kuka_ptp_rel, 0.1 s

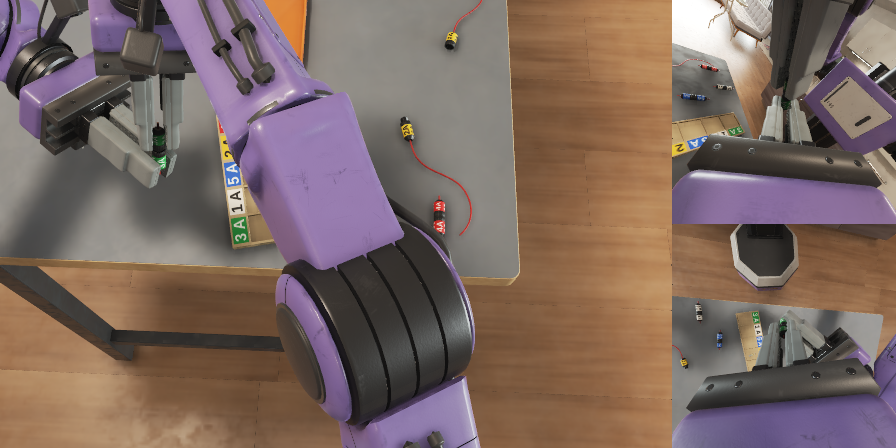R joints 135 -7 21 48 58 -133 64, 526 -48 197, -40 19 -90, -8 97 24, 11. L joints 98 7 67 41 60 -131 152, 513 -35 159, -71 -70 -12, -67 62 42, 11. Torso joints 577. Camera 200 -170 769, 36 -4 -93, -11 -99 0

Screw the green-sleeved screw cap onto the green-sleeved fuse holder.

R: PTP_REL {A1 0.09, A2 -0.71, A3 -1.21, A4 -0.33, A5 1.64, A6 -0.70, A7 11.58}
R: GRIP(0.5)
L: GRIP(0.0)
